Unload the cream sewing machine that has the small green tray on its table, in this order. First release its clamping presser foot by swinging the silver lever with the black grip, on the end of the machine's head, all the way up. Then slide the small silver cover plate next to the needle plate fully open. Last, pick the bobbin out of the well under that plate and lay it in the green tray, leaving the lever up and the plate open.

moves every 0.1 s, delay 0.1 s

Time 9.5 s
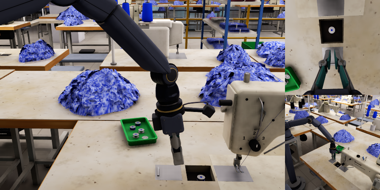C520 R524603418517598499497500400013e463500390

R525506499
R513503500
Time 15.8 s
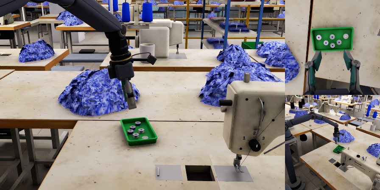C520 R489585472517599504522500402058e441498414

hold
hold
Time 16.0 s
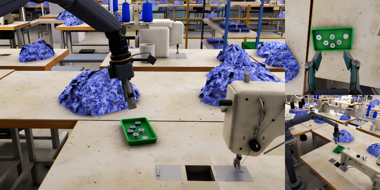C520 R489585472517599504522500402058e441498414

hold
hold
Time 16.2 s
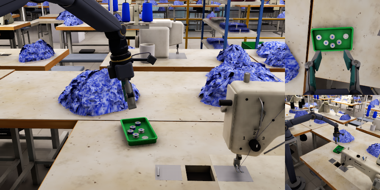C520 R489585472517599504522500402058e441498414

hold
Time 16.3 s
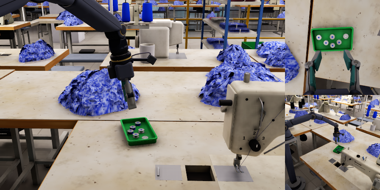C520 R489585472517599504522500402058e441498414

hold
hold
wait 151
done
